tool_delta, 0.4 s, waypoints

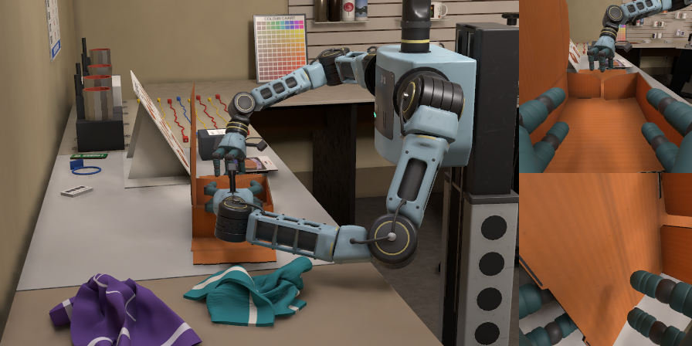R -98 549 1943, -20 82 -54, -22 -58 -79, 37, tips 18 -26 111, 19 26 111, -19 26 111, -19 -27 111. L -65 482 1623, -3 4 100, 100 0 3, 72, tips 19 44 131, 19 -44 131, -19 -44 131, -19 44 131. Base. Camera 575, 0 26 97, 100 2 0

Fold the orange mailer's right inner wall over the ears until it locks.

R508520498495515486499t500500501i500500500m500500500r500500500 L494499502500502500501t500500500i500500499m500499500r500500500 B500500500
